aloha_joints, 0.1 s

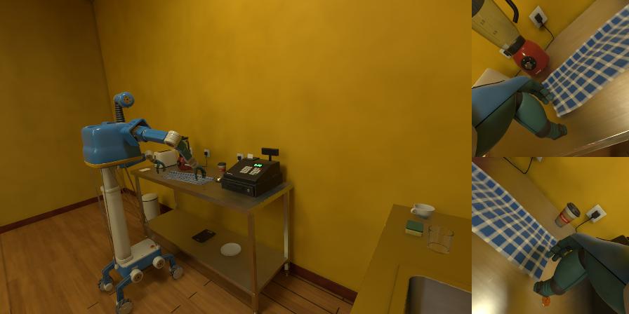R joints 33 83 -73 106 24 -26 71, 493 -388 57, 1 0 -100, 100 7 1, 60, tips 15 9 124, 21 84 126, 4 84 125. L joints -7 19 -34 124 -16 -82 47, 412 131 58, 0 0 -100, -98 -20 0, 59, tips 15 -10 125, 21 -84 125, 4 -84 125. Torso joints 827. Base. Camera -688 -1903 656, 72 65 -22, 66 -75 -6
[-0.126, 0.330, -0.585, 2.164, -0.271, -1.429, 0.829, 0.62, 0.015, -0.010, 0.125, 0.021, -0.084, 0.125, 0.004, -0.084, 0.125, 0.570, 1.449, -1.275, 1.846, 0.426, -0.458, 1.237, 0.62, 0.015, 0.009, 0.124, 0.021, 0.084, 0.126, 0.004, 0.084, 0.125, 0.827, 0.000, 0.000, 0.000]

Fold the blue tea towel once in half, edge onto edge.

[-0.125, 0.330, -0.584, 2.159, -0.270, -1.425, 0.829, 0.48, 0.015, -0.019, 0.124, 0.021, -0.075, 0.125, 0.004, -0.075, 0.125, 0.571, 1.445, -1.276, 1.841, 0.427, -0.458, 1.235, 0.53, 0.015, 0.014, 0.124, 0.021, 0.080, 0.126, 0.004, 0.079, 0.125, 0.827, 0.000, 0.000, 0.000]
